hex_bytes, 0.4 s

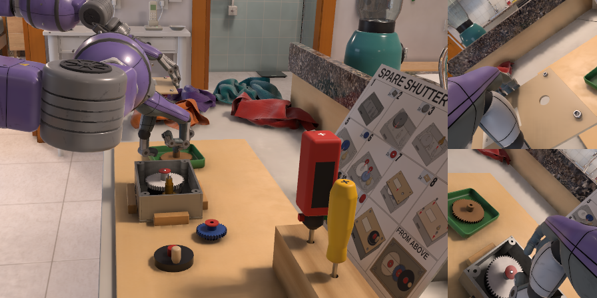R -98 358 961, 0 100 0, 86 0 52, 18, tips 16 23 107, 17 70 108, 6 44 74, -10 40 66. L -173 313 1327, 12 99 -2, -98 11 -19, 96, tips 16 16 120, 21 -112 120, 5 -112 121, -12 -112 119. Base. Camera 445, 1 33 94, 100 -3 0

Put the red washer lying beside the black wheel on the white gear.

8037FE7EE800800800C1480D7B38607ED87987A800800800800800800800800800800800800000800800800800800800800800800800800800800800800
